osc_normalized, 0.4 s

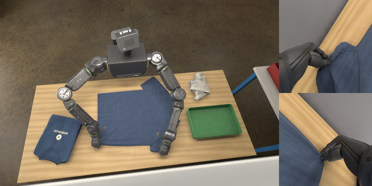R 575 -279 20, 0 0 -100, 100 -2 0, 0, tips 11 33 105, 19 42 105, 5 43 106, -11 38 102, -23 40 92. L 681 184 18, 0 0 -100, -90 43 0, 0, tips 12 -35 105, 19 -44 106, 4 -43 106, -11 -38 102, -23 -40 92. Base. Camera 798 -9 1320, -44 6 -90, 12 99 1

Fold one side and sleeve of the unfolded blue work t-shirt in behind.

[0.000, 0.000, 0.000, 0.000, 0.000, 0.000, 1.00, 0.000, 0.000, 0.000, 0.000, 0.000, 0.000, 0.000, 0.000, 0.000, 0.000, 0.000, 0.000, 0.000, 0.000, 0.000, 0.001, -0.003, -0.008, 0.000, 0.000, 0.000, 1.00, -0.005, 0.029, 0.031, 0.006, -0.022, 0.019, 0.003, -0.018, 0.012, -0.001, -0.008, 0.006, -0.004, -0.011, 0.006, 0.000, 0.000, 0.000]
